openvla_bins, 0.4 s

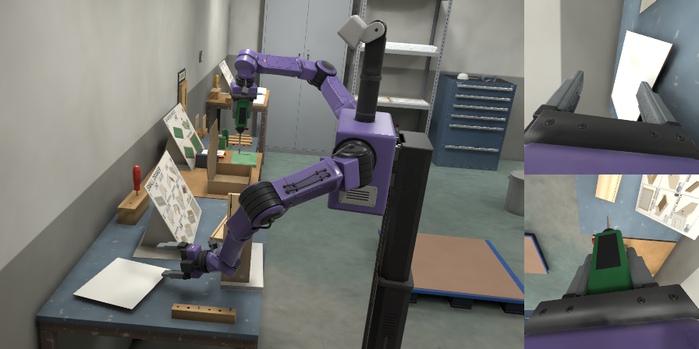R -81 -230 1931, -13 84 53, -97 2 -26, 46. L -303 265 1568, -95 2 32, 11 95 28, 82. Base. Camera 878, 7 -94 -33

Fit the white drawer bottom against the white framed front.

128 128 128 128 128 128 98 127 146 137 128 127 128 223 128 128 128
